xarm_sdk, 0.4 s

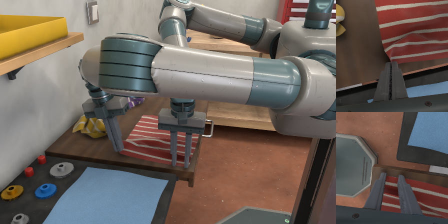R 396 185 824, 1 0 -100, 100 0 1, 27. L 599 172 842, -21 0 -98, -98 0 21, 2. Base. Camera 297 859 1333, 18 -88 -45, -98 -20 1
right.set_servo_cartesian([395.9, 184.7, 823.7, 179.7, -0.2, 90.1])
right.set_gripper_position(176)
left.set_servo_cartesian([598.7, 172.3, 842.1, 168.0, 0.0, -90.3])
left.set_gripper_position(13)
base.move(0.0, 0.0, 0.0)

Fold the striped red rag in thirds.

right.set_servo_cartesian([395.2, 179.5, 821.7, 179.7, 0.0, 90.1])
right.set_gripper_position(178)
left.set_servo_cartesian([598.9, 172.2, 842.1, 168.1, 0.0, -90.3])
left.set_gripper_position(0)
base.move(0.0, 0.2, 0.0)
